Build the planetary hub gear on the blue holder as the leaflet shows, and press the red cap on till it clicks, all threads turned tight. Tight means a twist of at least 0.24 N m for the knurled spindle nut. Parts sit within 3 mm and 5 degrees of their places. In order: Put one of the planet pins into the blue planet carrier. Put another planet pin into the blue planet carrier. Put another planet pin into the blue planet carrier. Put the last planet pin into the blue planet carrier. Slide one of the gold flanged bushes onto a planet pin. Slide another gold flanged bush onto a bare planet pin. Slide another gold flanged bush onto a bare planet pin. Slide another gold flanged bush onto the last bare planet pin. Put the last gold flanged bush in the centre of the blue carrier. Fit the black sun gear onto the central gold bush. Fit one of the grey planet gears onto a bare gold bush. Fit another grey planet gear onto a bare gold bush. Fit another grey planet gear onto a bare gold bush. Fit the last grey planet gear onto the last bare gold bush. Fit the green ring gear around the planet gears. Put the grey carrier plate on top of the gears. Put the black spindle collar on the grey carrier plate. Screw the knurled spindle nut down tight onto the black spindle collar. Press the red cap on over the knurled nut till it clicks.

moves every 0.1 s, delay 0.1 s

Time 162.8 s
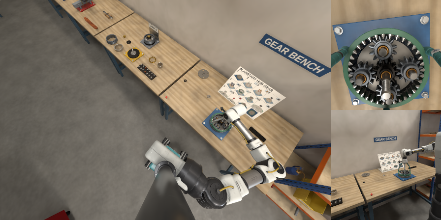C568 R625769334500600500599500513170t500409700i579547700m421547700e637680244

R498492499i501501500m499501500
R498485499t500499500i501501500m499501500
R498474499t500499500i501501500m499501500
R499464498t500494499i504502499m496502498
R500462489i504502499m495502498
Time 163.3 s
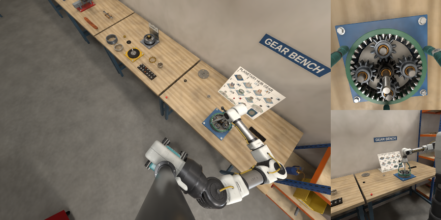C568 R625766334500600501599500513175t500406699i581548699m419549700e637679244

R502467480i504501499m497500499
R501478475m498499500e507487476
R502488477e506489476
R500495484e503495486
Re501499492
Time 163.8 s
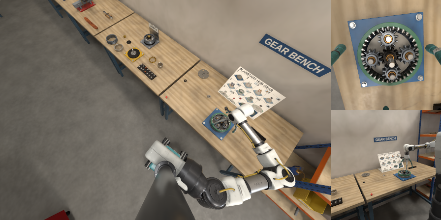C568 R626754328500600501599499513175t500401698i586550698m414549698e640673237

hold
hold
hold
hold
B503500506
B509500517
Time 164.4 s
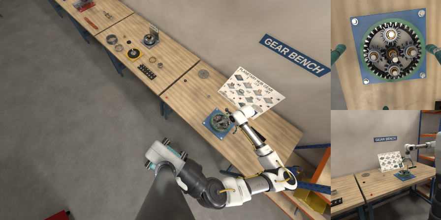C568 R626754326500600500599500513175t500401698i586550698m414549698e640673235

B515501529
R500500502 B520501540
B526501551
B531501560
B535502567
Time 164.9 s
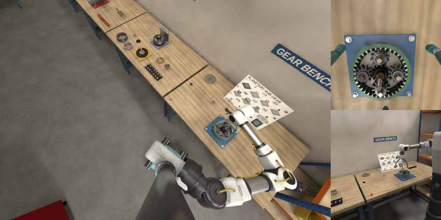C568 R626754327500600501599500513175t500401698i586550698m414549698e640673237

B537503573
B539503578
B540503580
B541503580
B540503578
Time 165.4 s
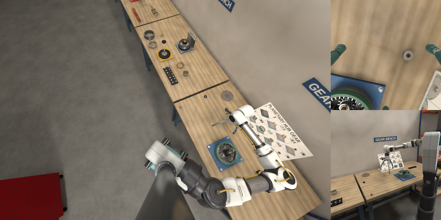C568 R625754327500600500599500513175t500401698i586550698m414549698e639673237

B537503574
B534502568
B531502561
B526501552
B521501541
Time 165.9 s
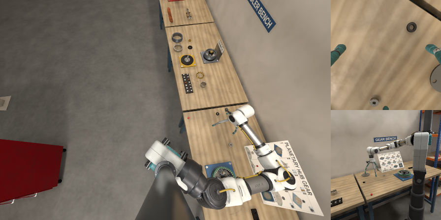C568 R626754326500600500599500513175t500401698i586550698m414549698e640673236

B515500530
B509500518
hold
hold
R506500498500501500500 B500500500
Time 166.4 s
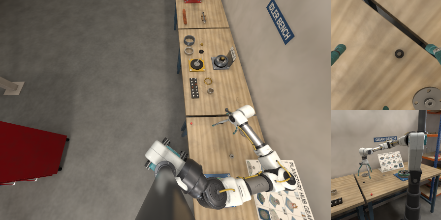C568 R626754325500600500599500513175t500401698i586550698m414549698e640673234

R515503498500502500500t500504501i497498501m504498501
R531508497500504500500t500510501i492496501m509495501
R544512494500505500500t500512501i490494501m511494501
R555514491500507500500t500511500i491495500m510495500
R563516490500508500500t500512500i490494500m510494500
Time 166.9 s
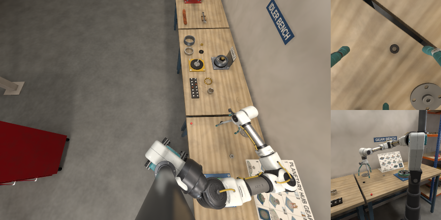C568 R634756325500600500600500510166t500410699i578545699m423544700e641673234

R566517490500509499500t500512500i489494500m510494500
R568517490500509499500t500512500i489494500m510494500e500500502
R567517490500509499500t500512500i489494500m510494500
R567516490500509499500t500512500i489494500m510494500
R564516490501509499500t500512500i489493500m510494500
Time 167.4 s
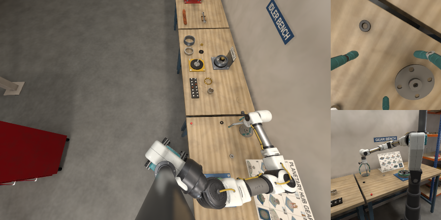C568 R660764321499600500600501498128t500430699i561536699m439535700e640674233

R560515491501508499500t500512500i489493500m510494500
R548512492501506499500t500512500i489494500m510494500
R536508494500504499500t500512500i489494500m510494500
R520504496t500512500i489494500m510494500
Rt500512500i490494500m511494500
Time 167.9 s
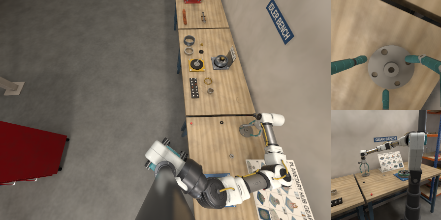C568 R682770318499600500599501488089t500450699i544525699m455526700e639676239

R502499499t500512500i490494500m511494500
Rt500505500i496498500m510495500
Rt500504500i496498500m505498500
Rt500504499i496498499m504498499
R498500500t500502500i499499500m501499500
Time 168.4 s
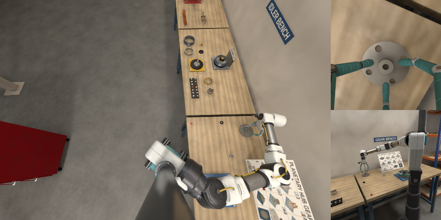C568 R685770317500600500599500488059t500464699i532519699m470518700e638677240

R498506499t500505499i494496499m507495498
R499513499t500515497i481489496m520488495
R499518499t500499501i500500501m499501501
R499519499t500498502i503502502m497502503
R498514499t500500502i503502503m497502503
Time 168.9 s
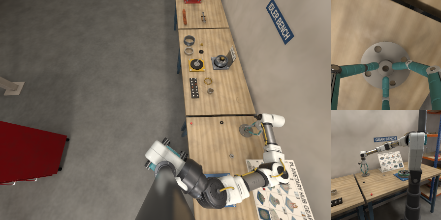C568 R685774318500600500599500488030t500476698i518511697m484509697e638678241

R498508499t500505500
Rt500506500i495497500m505497500
Rt500501500i495497500m501500500
Ri495497500
Rt500503499i498499499m502498499
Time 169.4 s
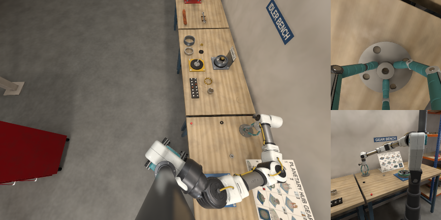C568 R686777318500600500599500487037t500475700i521512700m478513700e638680242

Rt500515495i484490494m518490494
Rt500527491i470482487m533481487
Rt500534487i460477481m542476480
Ri461477481
hold
Rm540475481
R498500499
R498493499
R498485499
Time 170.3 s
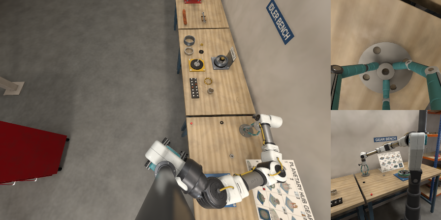C568 R686777318500600500599500488033t500477698i519511699m480513699e638680242

R499471499e505486496
R499458500
R498456500
R497461500
R498474500
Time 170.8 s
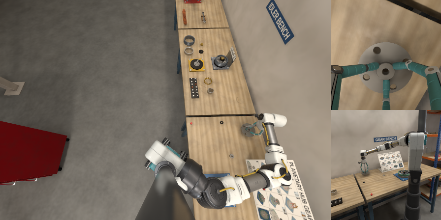C568 R685768317500600500599500488033t500478698i519511699m480513699e638675239

hold
R498492499i461477481m540474480
hold
hold
hold
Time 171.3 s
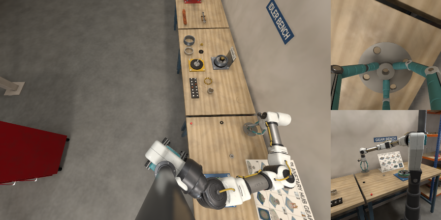C568 R685763317500600500599500488033t500478698i519511699m480513699e639673238

hold
hold
B500504498
B499515491
B498530482
B497545474
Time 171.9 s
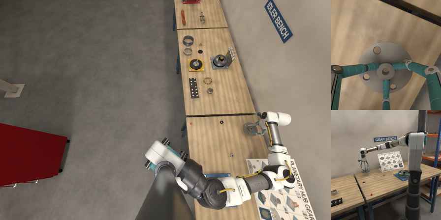C567 R683764318499600500599501487033t500478698i519512699m480513699e637673240

R491492504 B496554469
B496557467
B497554468
B497545473
Rm540473480 B498531480
